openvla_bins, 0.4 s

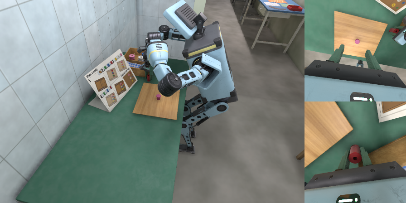R -31 -204 1508, -2 74 67, -84 -38 39, 31. L 1 -207 1142, -4 73 68, 21 -66 72, 65. Base. Camera 912, 3 -73 -68

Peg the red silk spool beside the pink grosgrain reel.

129 106 108 128 128 128 62 128 128 128 128 128 128 150 128 128 128
